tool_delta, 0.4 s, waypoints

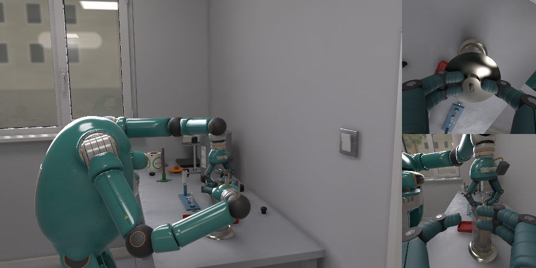R 49 360 1214, -23 -1 97, 97 0 23, 21, tips 0 -20 129, 12 18 131, -12 18 130. L 68 405 1367, 3 100 3, -83 4 -55, 26, tips 0 26 130, 12 -16 131, -12 -16 131. Base. Camera 614, 0 15 99, 100 2 0

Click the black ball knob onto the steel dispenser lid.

R499500500500500500499t500500500i500500500m500500500 L500500500500500500511t500501499i500490499m500490499 B500500500
